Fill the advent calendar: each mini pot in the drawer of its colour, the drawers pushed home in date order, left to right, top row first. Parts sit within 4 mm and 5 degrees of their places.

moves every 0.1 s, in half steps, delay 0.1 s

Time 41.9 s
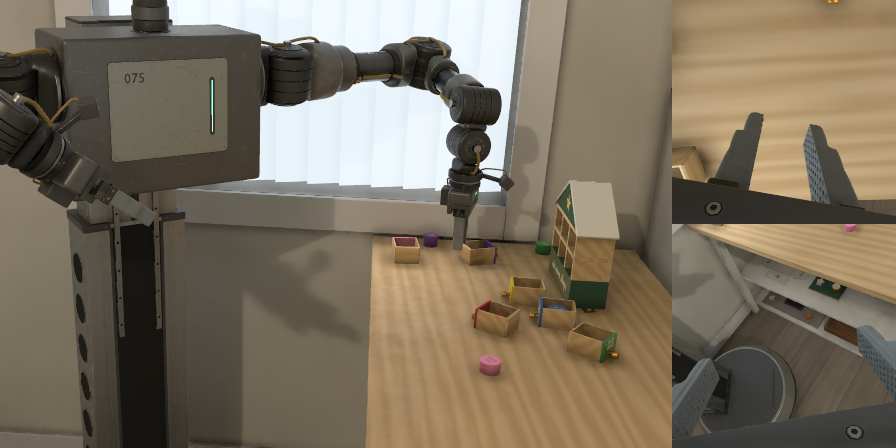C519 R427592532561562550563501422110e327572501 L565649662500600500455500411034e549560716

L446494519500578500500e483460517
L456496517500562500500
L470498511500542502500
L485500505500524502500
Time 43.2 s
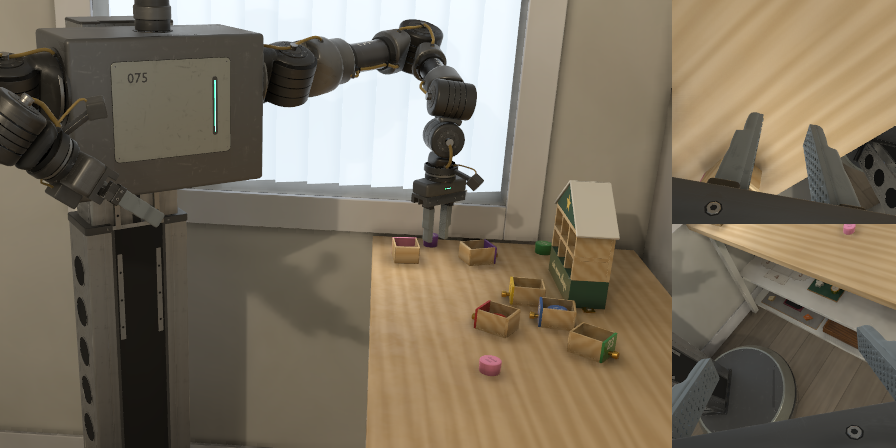C519 R434591527559562552566500425110e339572489 L557647665500600500420500440034e547554718

L502502498 B553502538
B559502543
B562503546
B564503546
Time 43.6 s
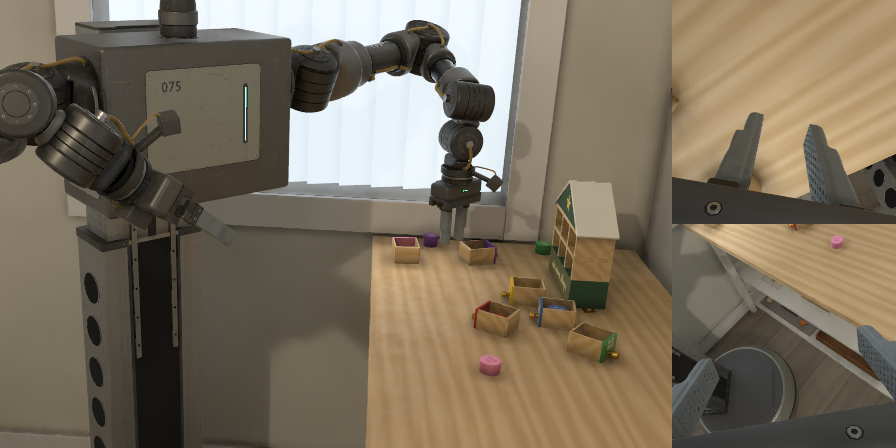C519 R463592510552562559575501433110e374572460 L567647663500600500428500431034e549554715

B564503545
B561503543
L500500502 B556502539
B550502534
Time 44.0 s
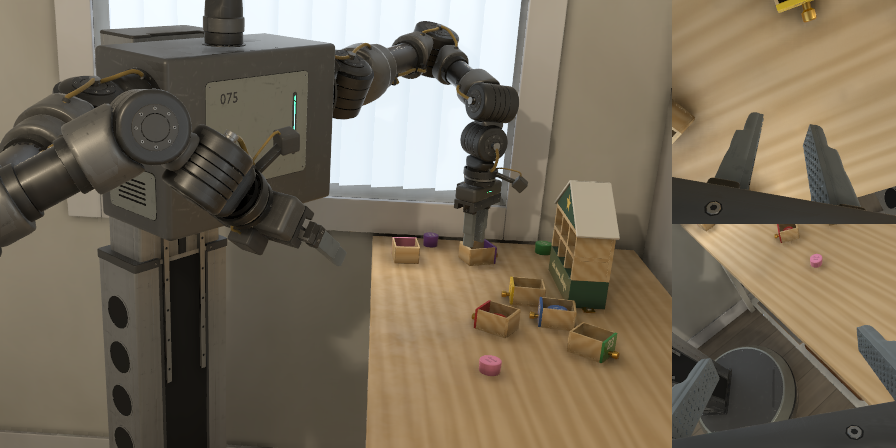C519 R493592497544562565582501443110e404572440 L577648662500600500437500422034e552554712

B540501528
B530501522
B519501513
R493496503 L496498501 B508501506
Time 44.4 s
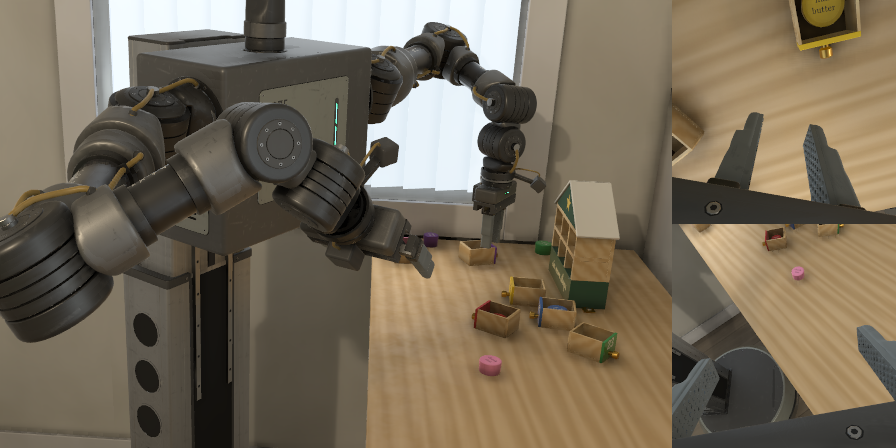C519 R517592490537562569587501452110e436572424 L585648662499600500445500417034e556554709

L498498500
hold
hold
hold
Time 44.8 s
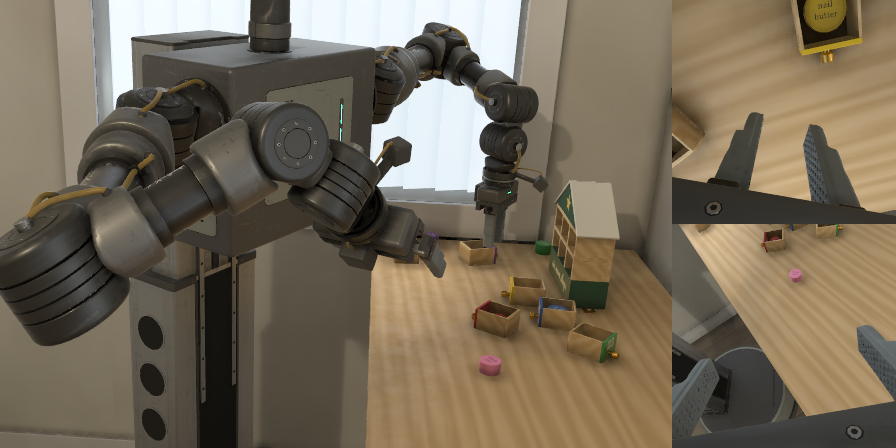C519 R517591490537562569588501452110e435572424 L585647662500600500445500417034e556554709

hold
hold
hold
L500500520500500500524 B500500500
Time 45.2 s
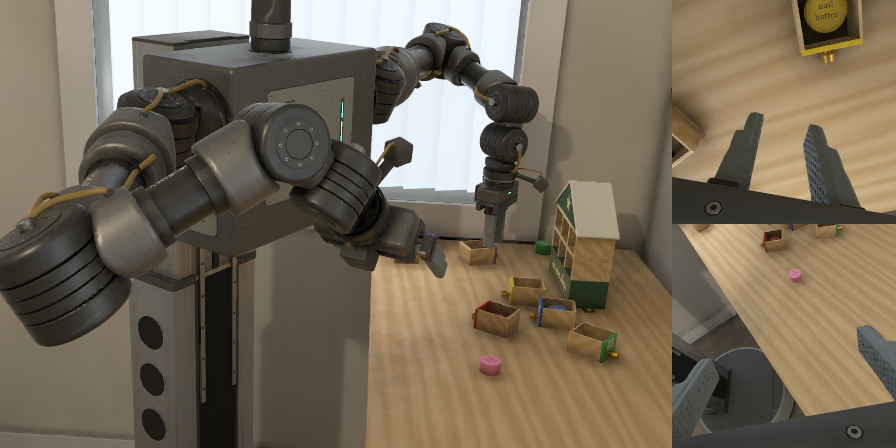C519 R517591490537562569588501452110e436572424 L585648662500600500445500417034e556554709

L506500544
L516500580
L527498610
L545498624e461486513
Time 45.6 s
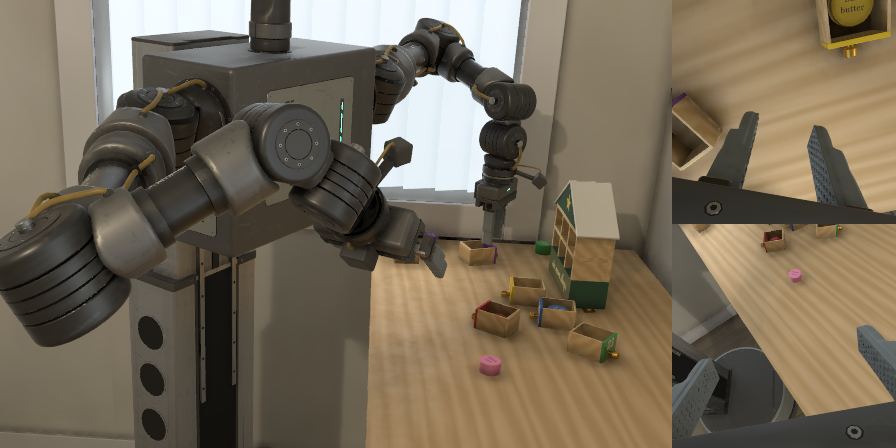C519 R517591490537562569588501452110e436572424 L588648674499600500445500417055e548550712

L564500619e487500506
L582500608
L595500596
L602502577
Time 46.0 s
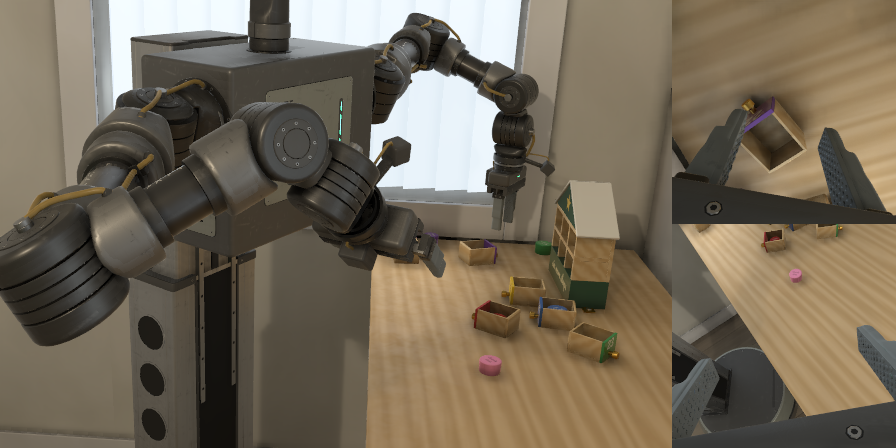C519 R517591490537562569588501452110e436572424 L602647698499600499445499417058e551551711

L603504563
L601510550
L593520539
L572536529
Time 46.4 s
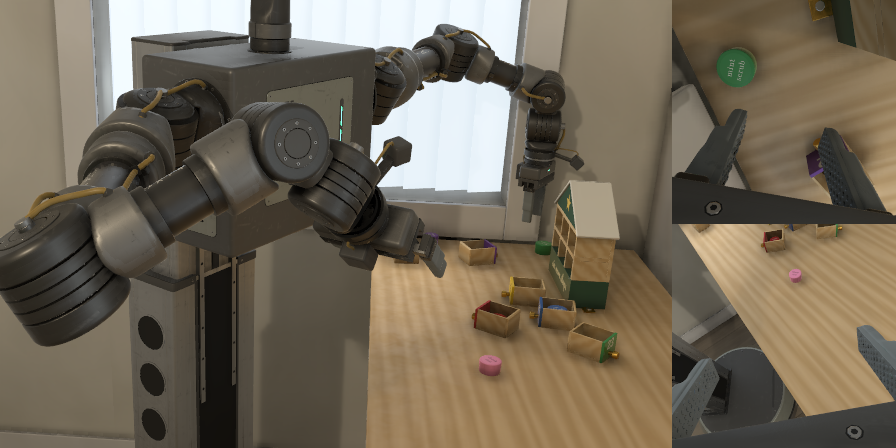C519 R517591490537562569588501452110e436572424 L622649711500600499445499417058e569559702

L549546521
L528546515
L510540510
L501524506
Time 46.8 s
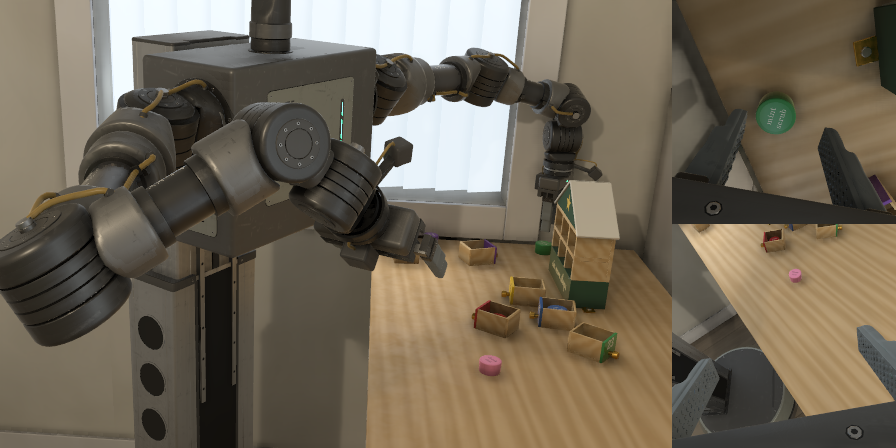C519 R518591490537562569588501452110e436572424 L631658716500600500445500417058e578568694

L500508502
hold
hold
hold
L502514498
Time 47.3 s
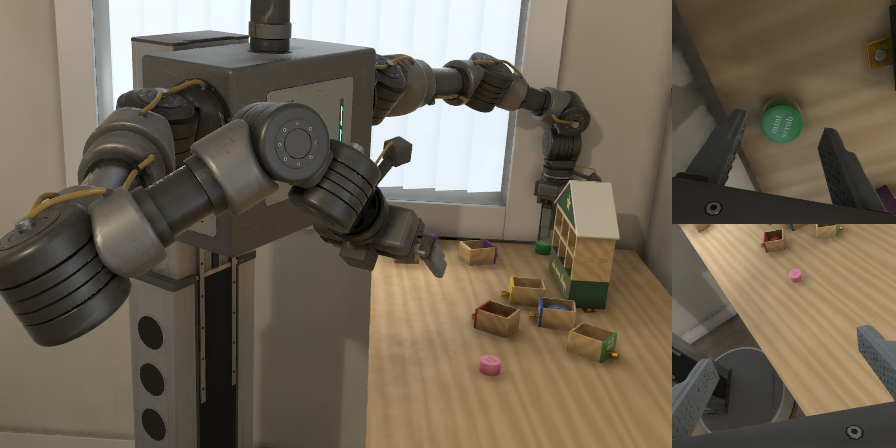C519 R517591490537562569588501452110e436572424 L631659716500600500445500417058e578568694

L502530498
L502536498
L502534498
L500520498
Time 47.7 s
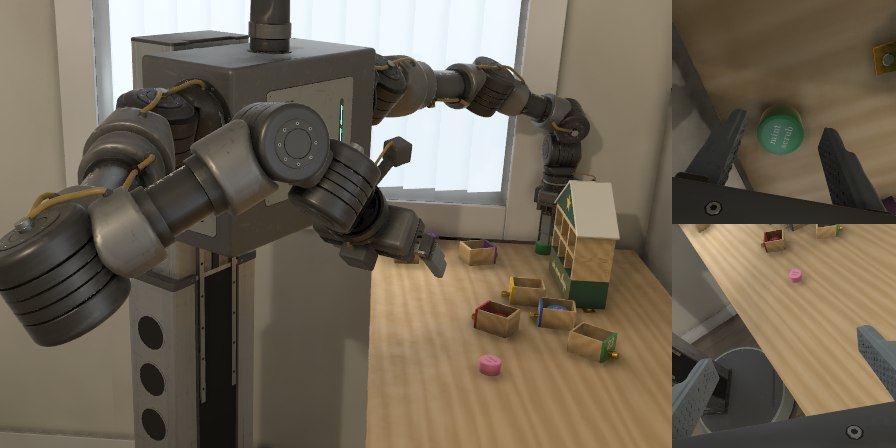C519 R517591490537562569588501452110e436572424 L632665716500600500445500417058e580572692

L500508500
hold
hold
hold
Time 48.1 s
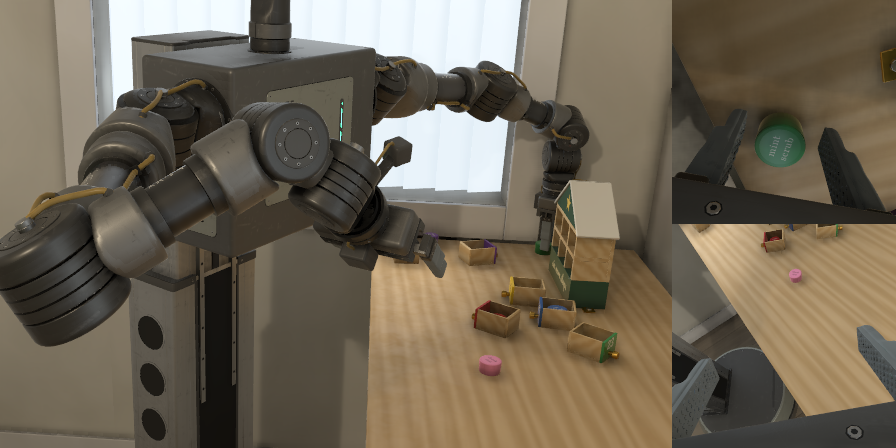C519 R517591490537562569588501452110e436572424 L632667716500600500445500417058e581572691

L500498500500500500460
L500498500500500500460
L500498500500500498460
L498500500500500500460
L498500500500500500462
hold
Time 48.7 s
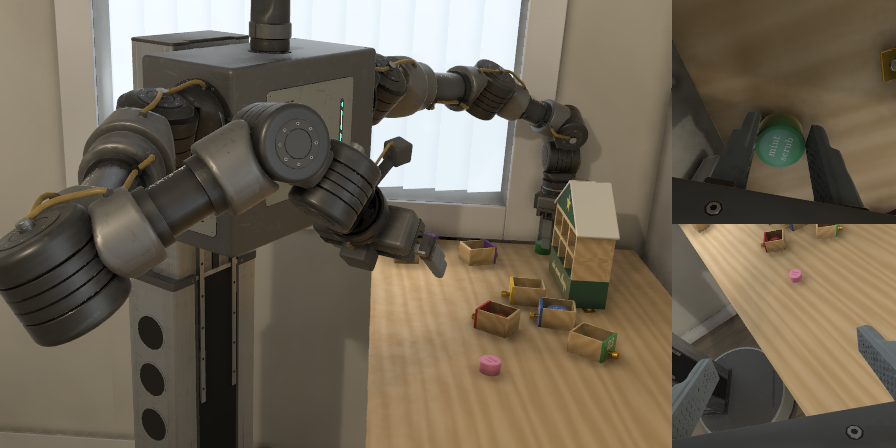C519 R517591490537562569588501452110e436572424 L632667716500600500445500417036e580572692

L500490500
L500472500
L500450498
L499430494
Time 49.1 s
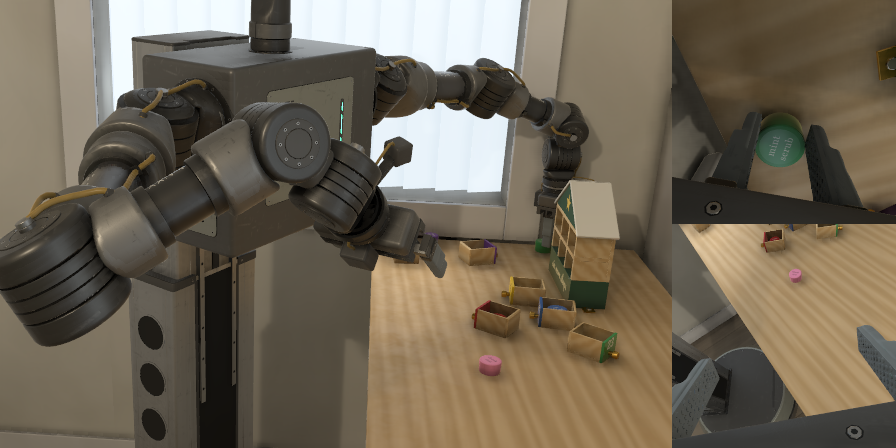C519 R517591490537562569588501452110e436572424 L632665716500600500445500417036e579571693

L486426487
L465436478
L441454467e427448556
L416476461e413452556
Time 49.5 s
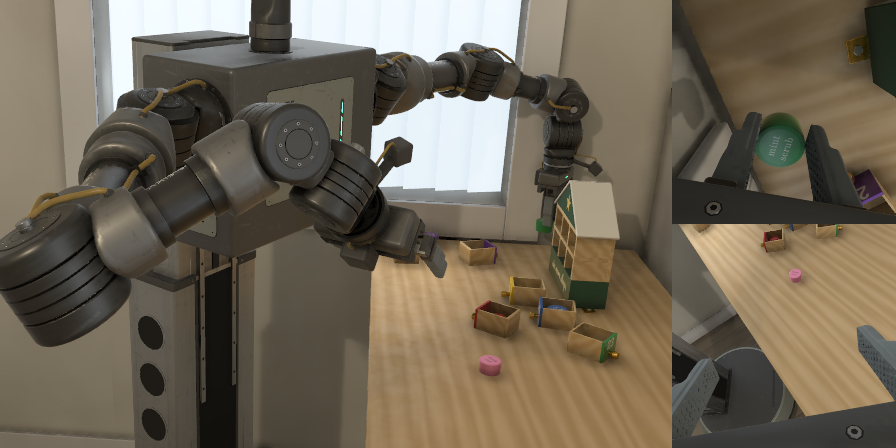C519 R518591490537562569588501452110e436572424 L627650712500600501445501417036e568559702

L397492463e403458554
L385498473
L377500492498498502500
L374502514498492502500
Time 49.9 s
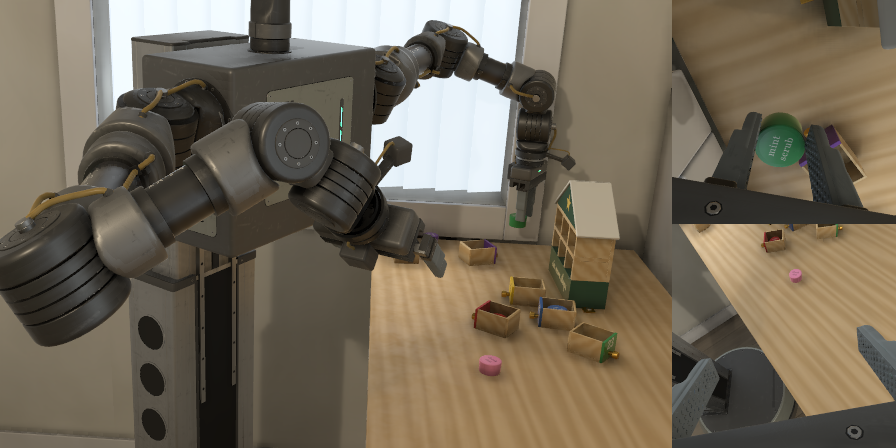C519 R517591490537562569588501452110e436572424 L609647706501600501445501417036e553553710

L390502493496482501500e410480525
L424502434496468501500
L454504384498458502500
L467504364498456502500
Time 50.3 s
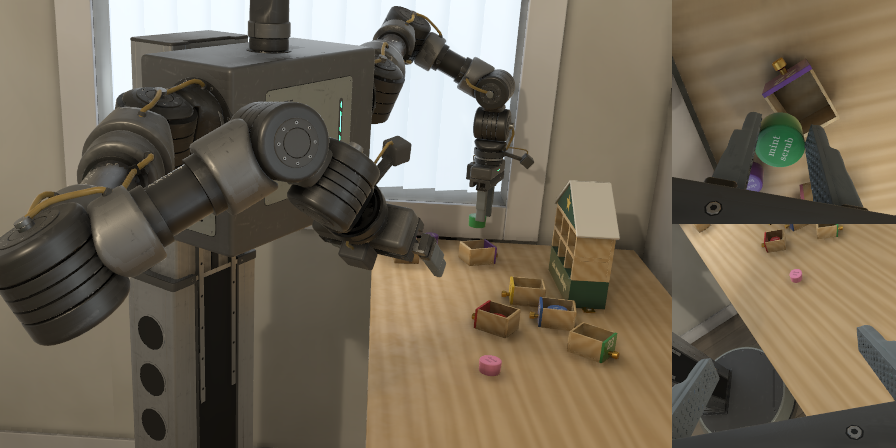C519 R517591490537562569588501452110e436572424 L586648699501600499460499408036e536548715

L472502363496456501500e536520492
L470502363496456501500e555528485
L472504363496456501500e577528477
L478504362496456501500e597532467
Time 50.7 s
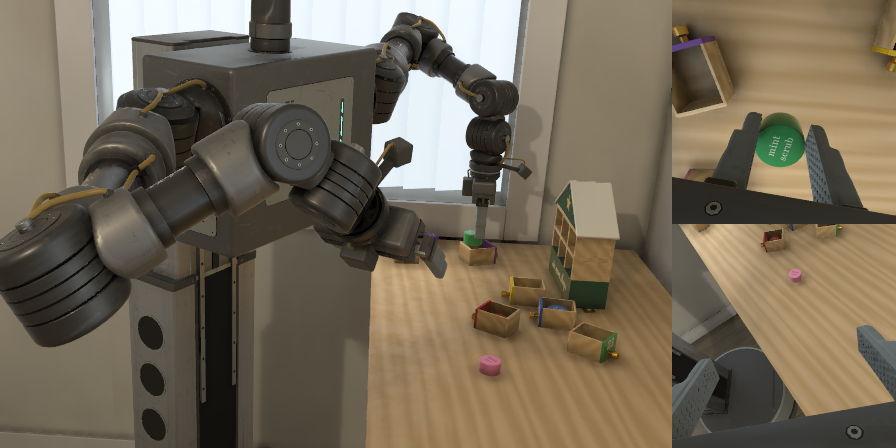C519 R517591490537562569588501452110e436572424 L580648670501600498490498400036e547553712

L494502363496456501500e617542450
L516504363498458502500e635554427
L540504369498462502500
L557502374498464500500
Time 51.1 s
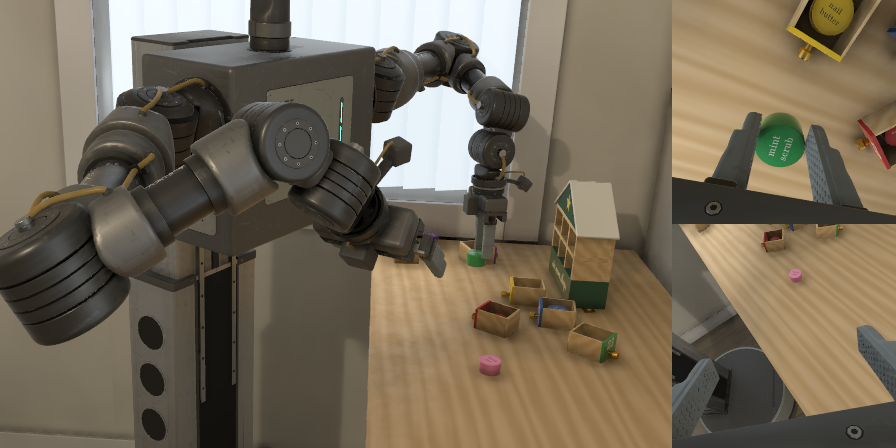C519 R517591490537562569588501452110e436572424 L579649645501600496517496402036e566560703

L565500375498464500500
L564502377498466500500e600522384
L564502377498468500500e589498378
L566500378498468498500e576476380
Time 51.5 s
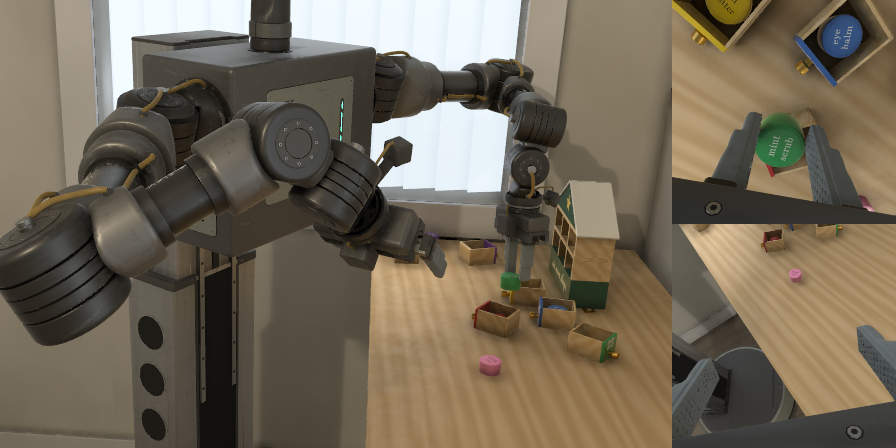C519 R517591490537562569588501452110e436572424 L593650616502600495544495410036e595568674

L566500378498466498500e568460372
L566502380498466498500e553454373
L571500387498466498500e539474383
L577500398496466497500e524494397
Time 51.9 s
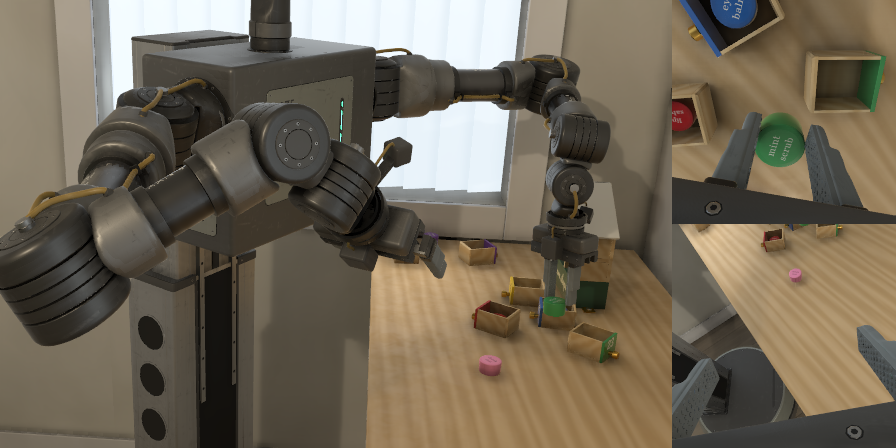C519 R517591490537562569588501452110e436572424 L608650590504600495564494423036e607560647

L569502453498472498500e512500453
L551502544498484498500e491498537
L532510583
L513524561
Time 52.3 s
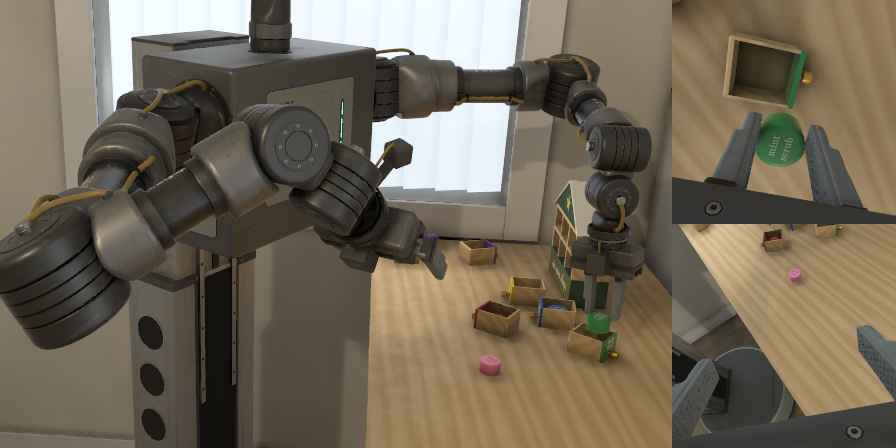C519 R518592489537562569588501452110e436572424 L620650584506600496576493435036e608560644

L504530525
hold
hold
hold
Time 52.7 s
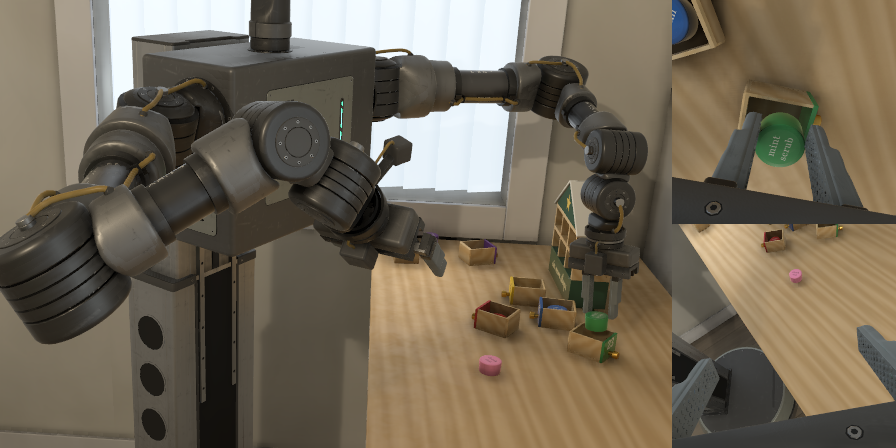C519 R517591490537562569588501452110e436572424 L622655592506600495576492435036e606563650

hold
hold
hold
L498510498
